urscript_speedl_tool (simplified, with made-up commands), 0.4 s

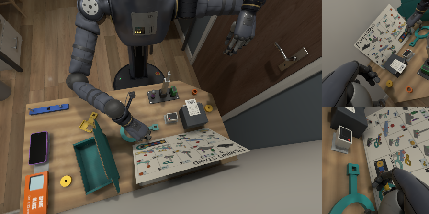R -14 730 145, -3 99 -10, 91 -1 -42, 49, tips 15 15 124, 24 79 125, 6 78 125, -10 40 66, -21 39 59. L 338 452 464, 0 100 0, 11 0 99, 37, tips 15 -21 124, 24 -72 126, 6 -73 126, -10 -40 66, -21 -39 59. Base. Camera 784, 11 92 36, 99 -12 0

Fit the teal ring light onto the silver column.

right: speedl(in_tool([0.001, -0.003, 0.018, 0.01, 0.00, 0.00]), a=5)
right: rq_move(126)
right: set_thumb([0.000, 0.000, 0.000])
right: set_index([0.000, 0.000, 0.000])
right: set_middle([0.000, 0.000, 0.000])
right: set_ring([0.000, 0.000, 0.000])
right: set_little([0.000, 0.000, 0.000])
left: speedl(in_tool([0.000, 0.000, 0.000, 0.00, 0.00, 0.00]), a=5)
left: rq_move(157)
left: set_thumb([0.000, 0.000, 0.000])
left: set_index([0.000, 0.000, 0.000])
left: set_middle([0.000, 0.000, 0.000])
left: set_ring([0.000, 0.000, 0.000])
left: set_little([0.000, 0.000, 0.000])
set_base([0.000, 0.000, 0.000])
